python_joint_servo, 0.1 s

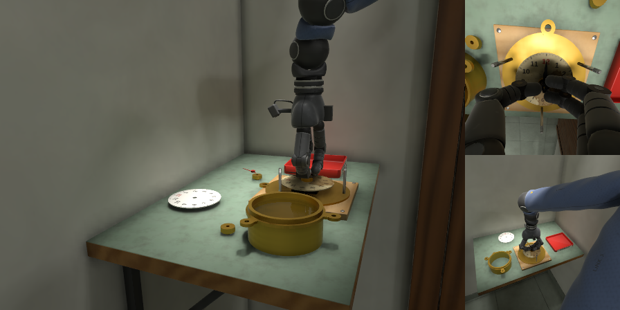R joints 129 18 -122 112 -59 27 -135, 680 -13 52, 0 0 -100, 72 -70 0, 4, tips 0 -13 158, 15 14 160, -15 13 160. Torso joints 450. Base. Camera 41 374 279, 92 -31 -23, -33 -94 -3
arm.servo_j([2.247, 0.315, -2.132, 1.961, -1.036, 0.464, -2.352])
arm.gripper.move(0.004)
arm.move_thumb(0.000, -0.013, 0.158)
arm.move_index(0.015, 0.014, 0.160)
arm.move_middle(-0.015, 0.013, 0.160)
torso.move(0.450)
base.move(0.000, 0.000, 0.000)

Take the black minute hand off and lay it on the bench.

arm.servo_j([2.248, 0.314, -2.132, 1.960, -1.037, 0.466, -2.352])
arm.gripper.move(0.000)
arm.move_thumb(0.000, -0.012, 0.157)
arm.move_index(0.015, 0.010, 0.159)
arm.move_middle(-0.015, 0.010, 0.159)
